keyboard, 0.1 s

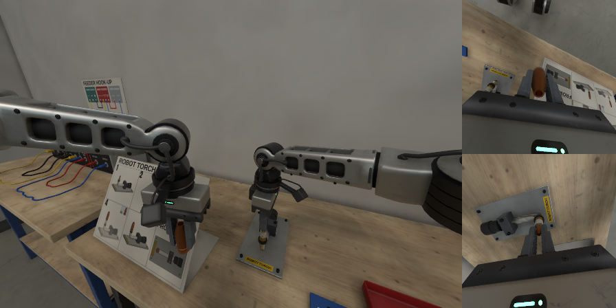R 96 346 366, 0 100 0, -44 0 -90, 10. L -99 272 245, -1 100 0, -98 -1 21, 25. Base. Camera 480, 0 34 94, 100 0 0

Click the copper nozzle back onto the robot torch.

R> z10 L> x25
